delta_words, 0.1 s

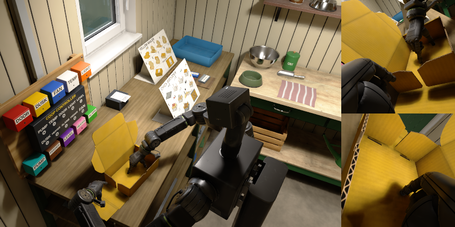R -108 1199 960, -1 100 0, -88 -1 -48, 61, tips 13 -11 103, 13 88 104, 5 37 62, -8 33 56, -18 32 50. L -239 1124 755, 20 95 25, -7 27 -96, 61, tips 13 11 103, 13 -88 104, 5 -36 62, -8 -34 55, -18 -33 50. Base. Camera 1210, 4 64 77, 100 -6 0

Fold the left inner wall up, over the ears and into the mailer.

R right 2 down 10 tipaway 0 close 15t502511502i501489502m500500500r500500500l500500501 L left 5 up 4 near 6 tipnear 1 cw 9 tipleft 8 close 1t500500500i500499499m500500501r500500501l500500501
